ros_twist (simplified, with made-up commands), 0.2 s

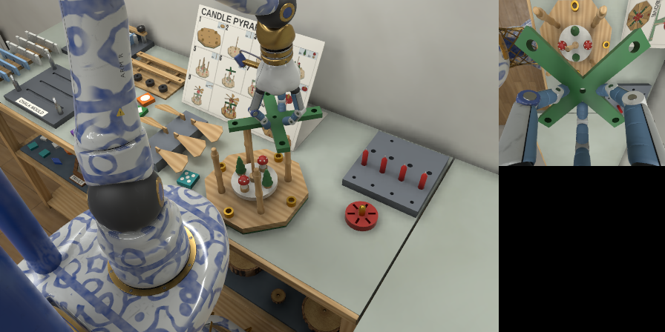R 431 -26 262, 0 -1 -100, 87 -49 0, 33, tips 0 -29 146, 25 17 147, -12 8 142. Base. Camera -153 -446 879, 52 46 -72, 60 -80 -8

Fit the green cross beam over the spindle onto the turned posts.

twist: {linear: {x: -0.015, y: 0.047, z: -0.002}, angular: {x: 0.00, y: 0.00, z: 0.00}}
gripper: {position: 0.018}
thumb: {thumb_x: 0.000, thumb_y: 0.000, thumb_z: 0.000}
index: {index_x: 0.000, index_y: 0.000, index_z: 0.000}
middle: {middle_x: 0.000, middle_y: 0.000, middle_z: 0.000}
cmd_vel: {linear: {x: 0.000, y: 0.000}, angular: {z: 0.00}}
